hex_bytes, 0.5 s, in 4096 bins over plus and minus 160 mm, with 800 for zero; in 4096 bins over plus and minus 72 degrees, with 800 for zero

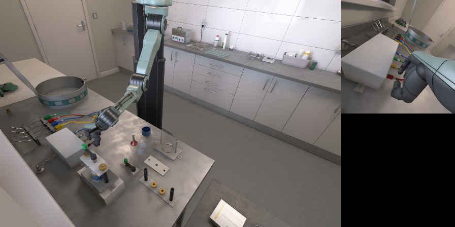R -380 690 633, -15 99 -8, -73 -5 69, 13, tips 22 34 129, 23 79 130, 8 52 90, -13 48 79. Base. Camera 745, 4 59 80, 100 -7 0

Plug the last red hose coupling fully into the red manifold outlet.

74582C571848923817E3F800800800800800800800800800800800800800800800
